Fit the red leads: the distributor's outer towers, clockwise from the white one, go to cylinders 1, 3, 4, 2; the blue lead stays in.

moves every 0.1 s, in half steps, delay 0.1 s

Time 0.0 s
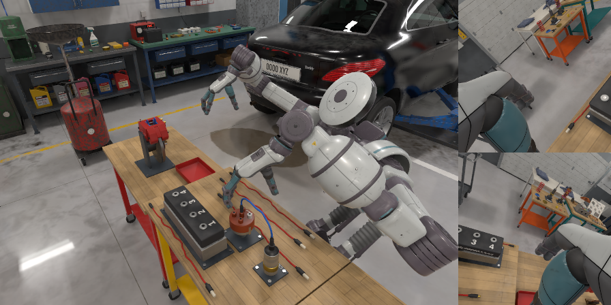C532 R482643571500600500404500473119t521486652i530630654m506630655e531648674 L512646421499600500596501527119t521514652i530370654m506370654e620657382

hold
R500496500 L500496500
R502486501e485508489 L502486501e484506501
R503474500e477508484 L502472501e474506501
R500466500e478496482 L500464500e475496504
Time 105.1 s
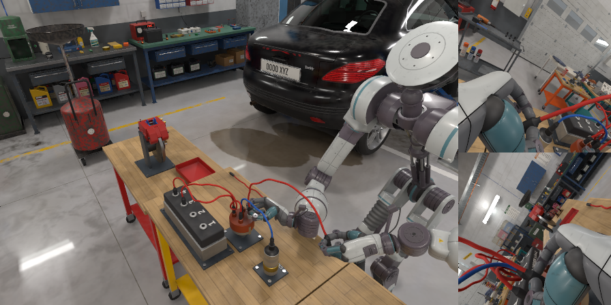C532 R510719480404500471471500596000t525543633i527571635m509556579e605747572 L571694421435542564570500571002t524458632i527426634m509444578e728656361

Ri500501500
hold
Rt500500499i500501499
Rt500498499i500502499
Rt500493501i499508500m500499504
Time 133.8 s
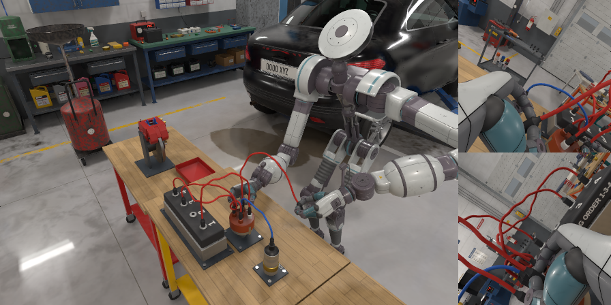C532 R506718488511500401401500489000t526546632i527573634m509556579e575751643 L556699466419546538542500591002t526458632i528426634m509444578e721645477

R502524501
R500528500
R501530498
Rt501522487i505478487
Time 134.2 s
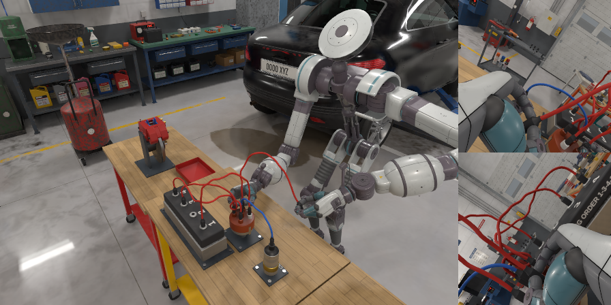C532 R506719488511499401401499489000t528546632i527573634m509556579e576751643 L556699466419546538542500591002t526458632i528426634m509444578e721645477

R500518500 Lt505477489i504523485
R500510500
R500500500
R500498500501500498500
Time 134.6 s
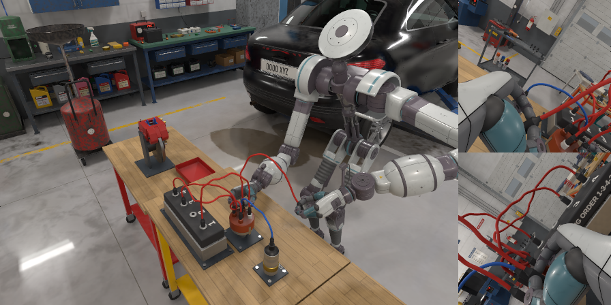C532 R507719488510500401401499490000t527546632i527573634m509556579e576751643 L556699466419546538542500591002t526458632i527426633m509444578e721645477

hold
hold
hold
hold
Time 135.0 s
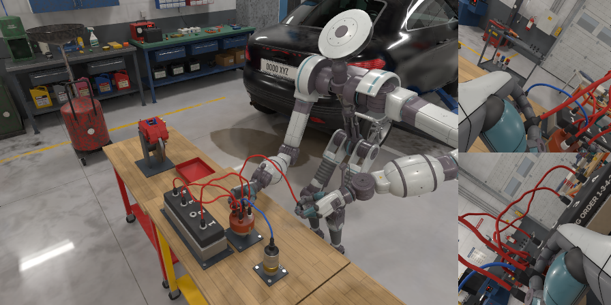C532 R507719488510500401401500490000t526546632i527573634m509556579e576751643 L556699466419546538542500591002t527458632i527426633m509444578e721645477

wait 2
R500502500
R500504500t502517490i504482490
Rt500506497i501493497
Rt500499500i500499500
Ri500501500
hold
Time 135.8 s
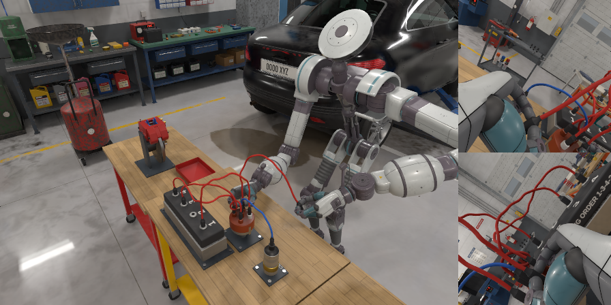C532 R506719489510500401401500490000t526545632i527574635m509556579e576751643 L556699466419546538542500591002t527458632i527426633m509444578e721645477

Rt500500499i500501500
Rt500497500i500502500
Rt499492500i499507499m500499504
Rt498487503i498510500m500500507 Lt503477489
Rt498492501i499506500m500500507
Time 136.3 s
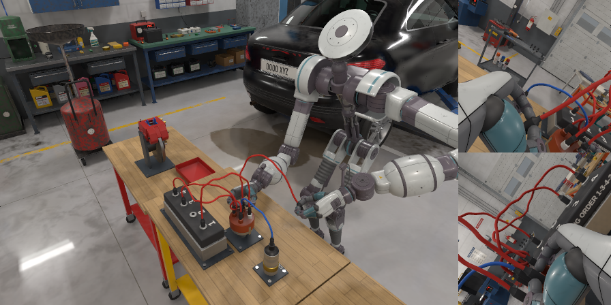C532 R507720488511500401401500489012t525536633i526582634m509555583e576751643 L556699466419546538542500591002t526458632i527426633m509444578e721645477

Ri500502501m500500507
Rm500499506
R499498504m500499505 L499500502
R497494525m500499503 L495498506500498500500
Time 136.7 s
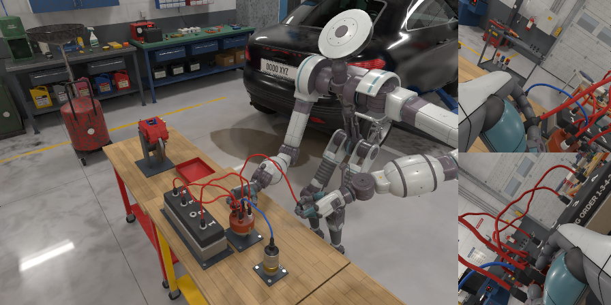C532 R507720488510500401401500490016t524533633i526584635m509555590e576751643 L556699466419546538542500591002t526458632i527426633m509444578e721645477

R495486548e482506549 L489494519502496501500
R490472569e466504567 L474490540502488504500
R487460577503498500500m500500501e455498576 L458484561503482507500
R482456576507496500500e438488579 L442480574503478510500
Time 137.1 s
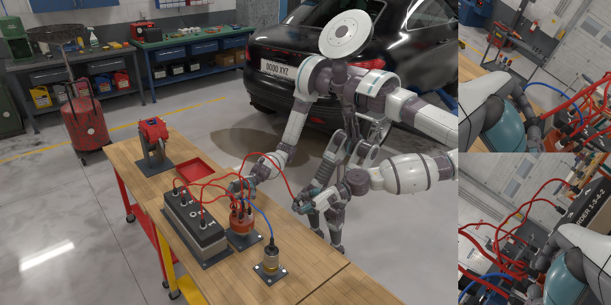C532 R505714502510501401401500490016t524533633i526584635m509554592e571752656 L551697473415543532535499594002t526458632i527426633m509444578e716647475

R478456571512496501500e420478580 L431480578503474512500
R472460569516494502500e402464587 L422484577502474514500e395558471
R467464573518490503500 L416486575502476514500e384584480
R461470581522488504500 L411490569502478514500e376610494
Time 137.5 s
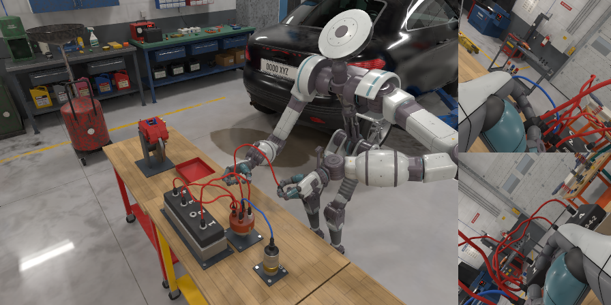C532 R500706517514512402401500486016t524533633i526584635m509554593e552745674 L535692489407533517518500598002t526458632i527426633m509444578e695658469

R457478590525486503500 L406494563501478516500e371630511
R454484595528486505500e402416612 L401496552499480514500e371642528
R451486598530484507500e413408610 L401500542499482514500e376646549
R453488596531484508500e411386613 L402504530499482514500e386644566
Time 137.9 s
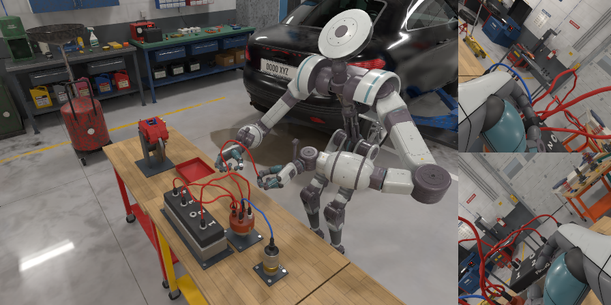C532 R491704537523531408403501476016t524533633i526584635m509554593e532728697 L515691499403524504504500600002t526458632i527426633m509444578e669686474

R451486595530484509500e414366613 L403502521498484513500e395638580
R448492596530484509500 L406506514498486513500e404630591
R448494596532484511500 L409508506498488513500e413618600
R448490596532484511500 L412506496498488513500e416598600
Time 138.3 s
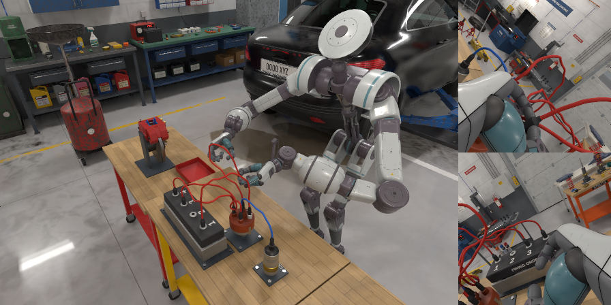C532 R481703557529552420406500466016t524533633i526584635m509554593e517701720 L495691502401516494494500600002t526458632i527426633m509444578e649713492

R448490596531484512500 L416506486497488510500e419564582
R448494596531484512500 L418510480499490509500t502475486i505523487e423540565
R448492593531486515500 L416508474497490510500e425534567
R449496591531486515500 L416512466497490510500e425536577
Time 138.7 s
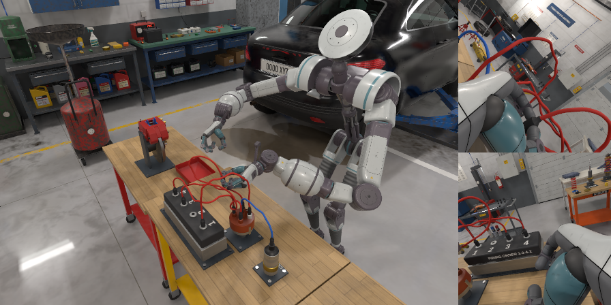C532 R472702576531569435410500457016t524533633i526584635m509554593e513683731 L480692498401510488488501599002t525458632i527426634m509445578e637721504

R450498590529486514500 L416516462499492509500e425528574
R452502591529488514500 L417520458499492509500e426514565
R454506585528488515500 L418528453499492509500e424506564
R461510571522490514500 L425540453500492507500
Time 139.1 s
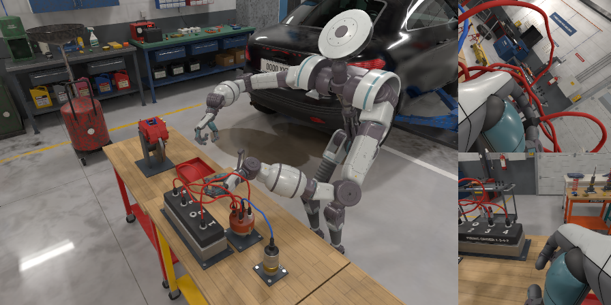C532 R460703598527586456415500448016t524533633i526584635m509554593e514666742 L461696488402503481481501598002t523457632i527426634m509445578e617727522

R470518555517494510500 L435552460501494506500
R483524534 L454556472
R491520516505500504500 L470550483500498503500
R496512505502500501500 L485530489
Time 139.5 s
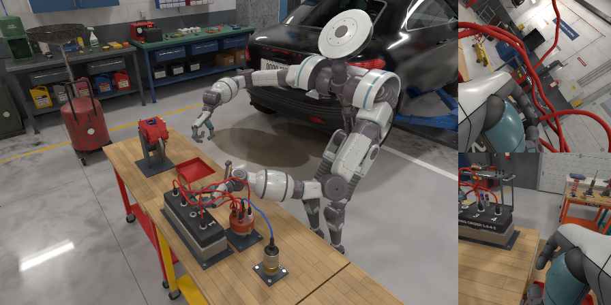C532 R456707607523590464416500446016t524533633i526584635m509554593e516663745 L451707482402501478478500598002t523457631i527426634m509444578e608725528

L494512495
L497502498
hold
hold
hold
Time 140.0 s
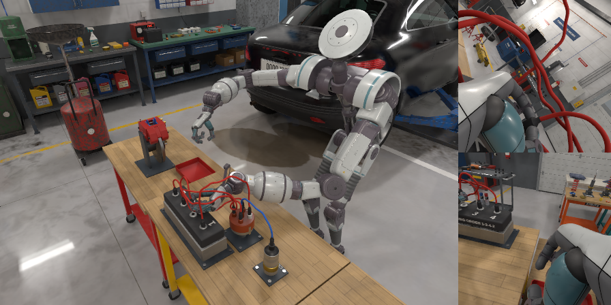C532 R456708607523590464416500446016t524533633i526584635m509554593e516663745 L450709482402501478478500598002t523457631i527426634m509444578e607725529

hold
R498502496
hold
R498502499
hold
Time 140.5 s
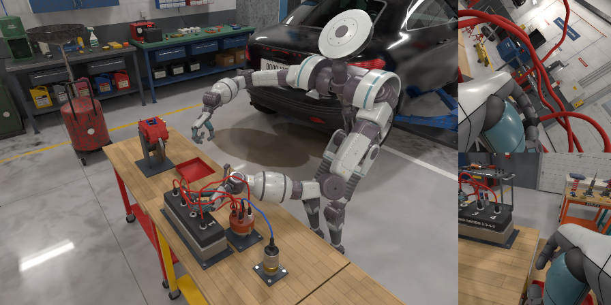C532 R456708607523590464416500446016t524533633i526584635m509554593e516664745 L450709482402501478478500598002t523457631i527426634m509444578e607725529

hold
L496506495
L497514490e500496493
L499516492
R498500499 L498514496
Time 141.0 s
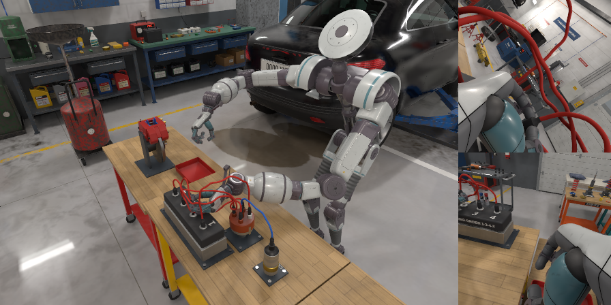C532 R456708607523590464416500446016t524533633i526584635m509554593e516664745 L450710480403501478478500597002t523457631i527426634m509444578e608725528

L497514500
L496512499
L498512496501500496500
L499510494501500488500
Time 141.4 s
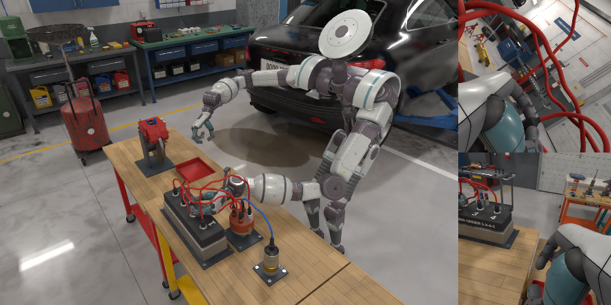C532 R456708607523590464416500446016t524533633i526584635m509554593e516664745 L450713480403503477477500597002t523457631i527426634m509444578e608725528

L499506494501502491500
hold
hold
L498506496503500492500
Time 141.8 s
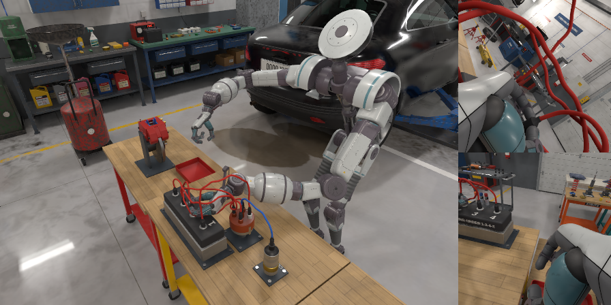C532 R456708607523590464416500446016t524533633i526584635m509554593e516664745 L450713480403507478478500598002t524457632i527426634m509444578e608725528

L498508496506500482500
L500510497504502478500
L502516497504502478500
L502520497503500482500
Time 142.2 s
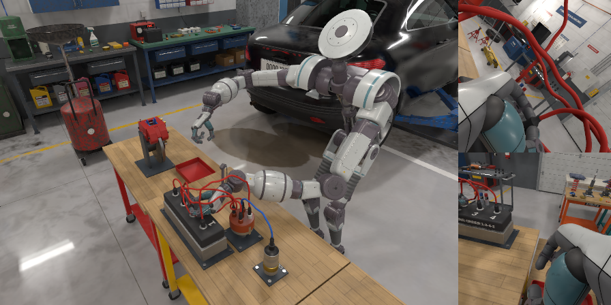C532 R456708607523590464416500446016t524533633i526584635m509554593e516664745 L450715480405521479478500598002t525458632i527426634m509444578e607723526

L502526497504500488500e501494491
L502532497503500492500
L502534497
L501534498
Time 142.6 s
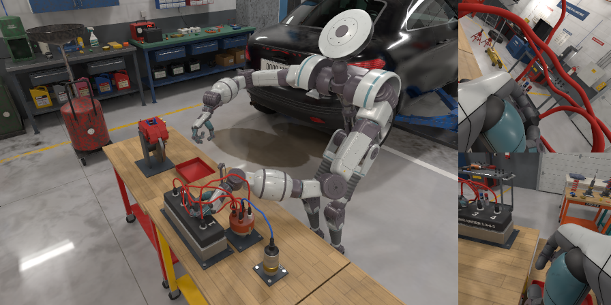C532 R456708607523590464416500446016t524533633i526584635m509554593e516663745 L450717480406527478478500597002t526458631i527426634m509444578e607722525

L500534497
L498524499
L498516499
L498506499
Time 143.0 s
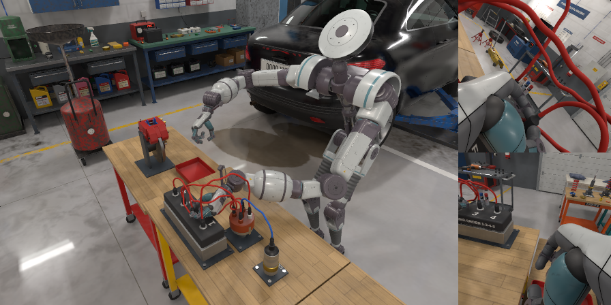C532 R456708607523590464416500446016t524533633i526584635m509554593e516663745 L451720480406528478478501597002t526458632i527426634m509444579e607723526

L498496499
L498494499
L498494499
hold
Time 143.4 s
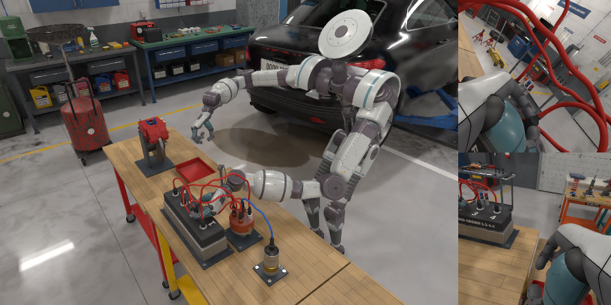C532 R455708607523590464416500446016t524533633i526584635m509554593e516664745 L451719480407528478477500597002t525458632i527426634m509444579e607723526

Lt503474486i505525485
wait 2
L498496499
L498498499t503475487
Lt502482491i503517490m500501503
Lt500497498i500503497m500500507
Lt499508501i499492500m500503511
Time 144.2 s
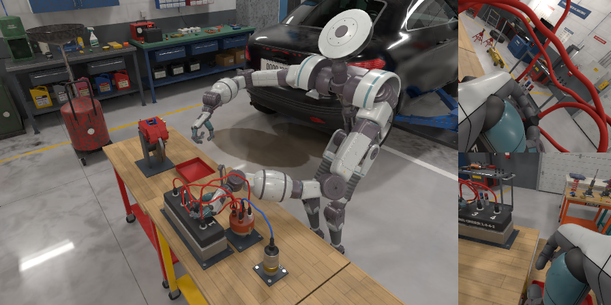C532 R455708607523590464416500446016t524533633i526584635m509554593e516663745 L451719480406528478477500597002t525458632i527426635m509445579e607723526

Lt499510502i499490500m500501511
Lt500510502i499490501m500499510
Lt500504501i499495501m500498507
Li499496501
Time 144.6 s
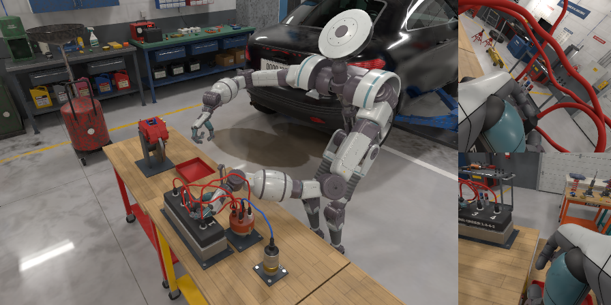C532 R456708607523590464416500446016t524533633i526584635m509554593e516663745 L451719480406528478478500597015t524467634i526418635m509446592e607723526

L504500498
L522488504m499499500
L542472510e537514483
L553450526501502498500i500501500m500500498e541514480
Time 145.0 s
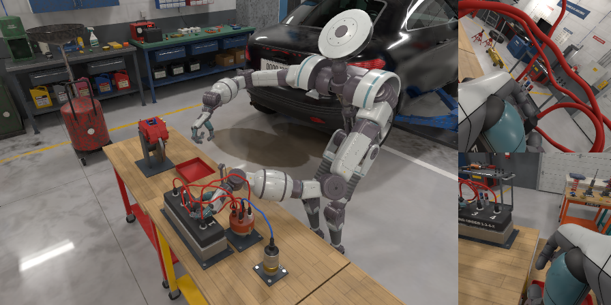C532 R455708607523590464416500446016t524533633i526584635m509554593e516663745 L453717481406528478478500597018t524468634i525414636m508445596e611724524

L553432543502502494500m500501498e533510485
L551424556501504491500i500502500m500501498e523504485
L548430567501508488500m500501498e522502484
L558450569502516484500e534504477
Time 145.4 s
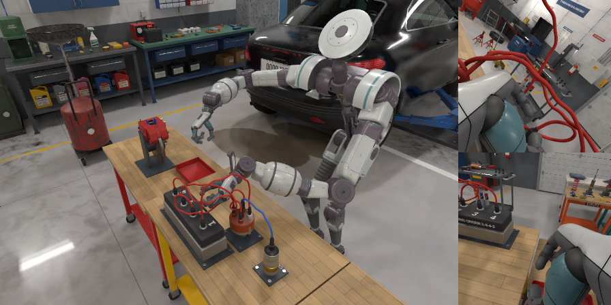C532 R455708607523590464416500446016t524533633i526584635m509554593e516664745 L464703490407532481480500598017t524468634i525416636m508446594e616726521

L571470569501522481500e550508472
L584488561501526481500e569506463
L591498551501528481500e579502456
L597506536499528477500e589494446
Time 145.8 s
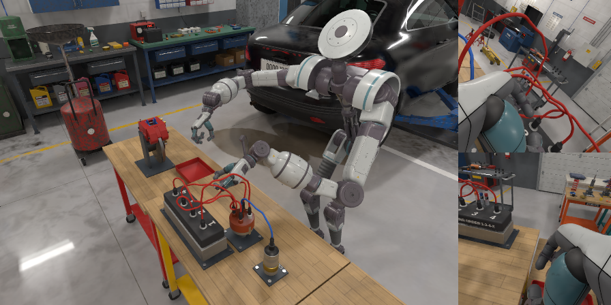C532 R455708607523590464416500446016t524533633i526584635m509554593e516664745 L477698504410543493493501600016t524468634i525416636m508446593e625727516

L600512523499530474500e593484439
L603512505499530474500e600470434
L605514492497528473500m500499500e602460431
L604512476495526472500e603448429
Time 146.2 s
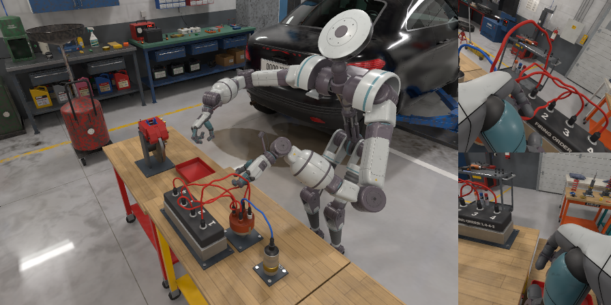C532 R455708607523590464416500446016t524533633i526584635m509554593e516663745 L501700510421559512517502599016t524468634i525416636m508446593e650722500

L602512465495526472500e605438430
L600510457494526471500m501500500
L598510450494526471500t500501500i500498500
L594508445492526474500t500505499i499495499
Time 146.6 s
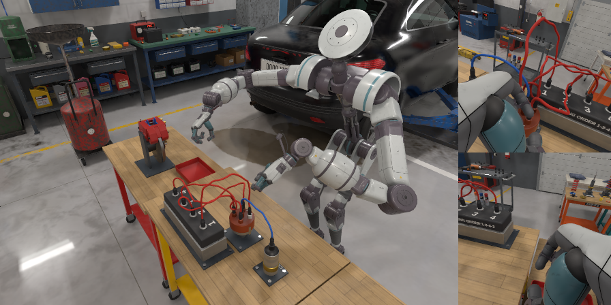C532 R455708607523590464416500446016t524533633i526584635m509554593e516663745 L521703505435573521533502594017t524468634i525416636m508445593e666712490

L591506440490526476500t500509501i499492499e603412453
L587504434490526476500t498510506i498490505m499500500e601406459
L585498430491526479500t497508509i498493509
L583498426490528480500i498494508
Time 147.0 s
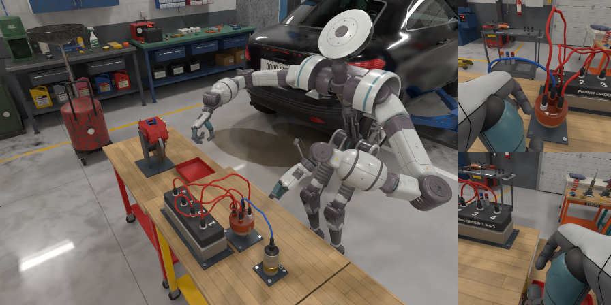C532 R455708607523590464416500446016t524533633i526584635m509554593e516663745 L543705492456586526553501585031t523477637i524406639m508445593e693690479

L578500426488528482500t499503504
L569500424489526485500t500502502
L559504429491526489500
L539516446493520493500t501501500
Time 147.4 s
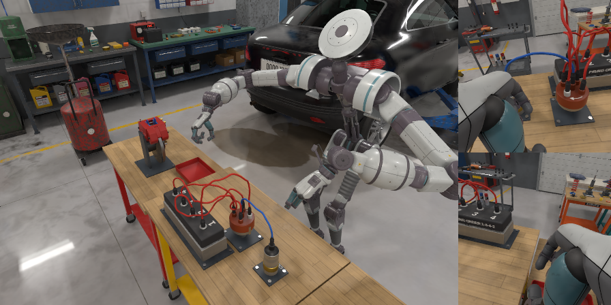C532 R456708607523590464416500446016t524533633i526584635m509554593e516663745 L560705476473593525569500573038t521482643i522402644m508445593e709674477

L519524464495514494500
L505518484
L499506494498502499500
hold
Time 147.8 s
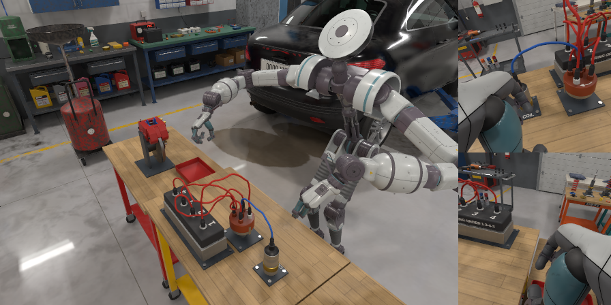C532 R455708607523590464416500446016t524533633i526584635m509554593e516663745 L564709470479595525575500566039t522482643i522402644m508445593e711672477

hold
hold
hold
hold
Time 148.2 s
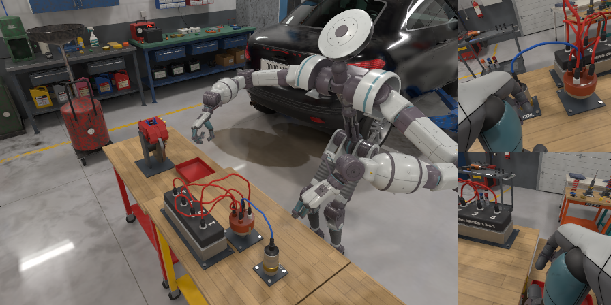C532 R456708607523590464416500446016t524533633i526584635m509554593e516663745 L564709470479595524575500566039t522483643i522402644m508445593e711672477

L500500500
hold
hold
hold
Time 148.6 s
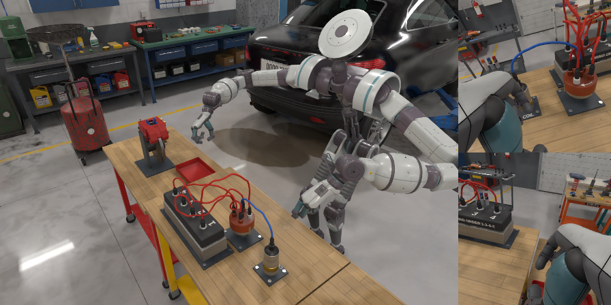C532 R455708607523590464416500446016t524533633i526584635m509554593e516663745 L564709470479595524575500566039t522483643i522402644m508445593e711672477

hold
hold
hold
hold
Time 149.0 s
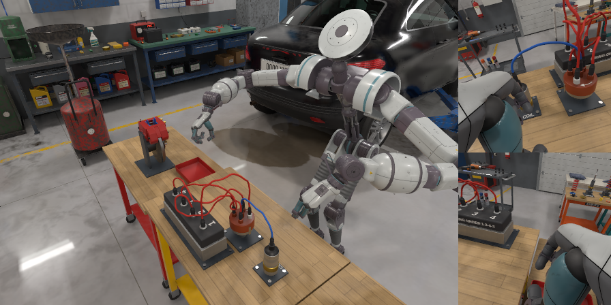C532 R455708607523590464416500446016t524533633i526584635m509554593e516663745 L564709470479595524575500566039t522483643i522402644m508445593e711672477

done
